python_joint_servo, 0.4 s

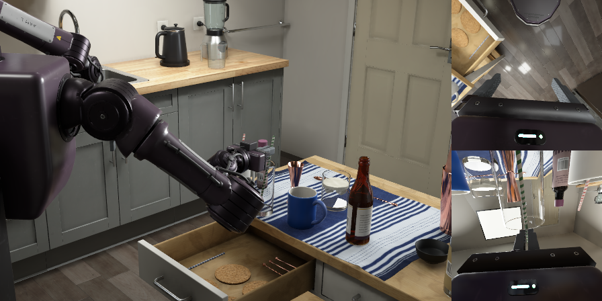R joints -1 52 -20 96 45 -33 43, 591 -526 319, 81 -58 -7, 58 81 0, 5. L joints 131 -11 -139 83 -36 46 -171, 510 -47 349, 0 0 -100, 0 100 0, 110. Torso joints 842. Camera -965 -513 882, 94 6 -34, 7 -100 1
right.servo_j([-0.025, 0.908, -0.357, 1.677, 0.780, -0.584, 0.756])
right.gripper.move(0.005)
left.servo_j([2.284, -0.189, -2.421, 1.451, -0.621, 0.795, -2.985])
left.gripper.move(0.110)
torso.move(0.842)

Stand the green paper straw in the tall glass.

right.servo_j([-0.025, 0.894, -0.370, 1.656, 0.786, -0.560, 0.755])
right.gripper.move(0.006)
